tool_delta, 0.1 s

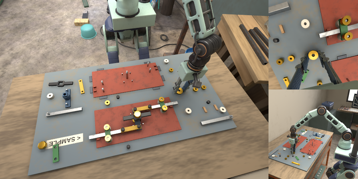R 252 581 359, 0 100 0, -98 0 -22, 39. Base. Camera 615, 2 85 52, 100 -2 0

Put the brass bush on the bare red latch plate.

R497505490500500500488 B500500500
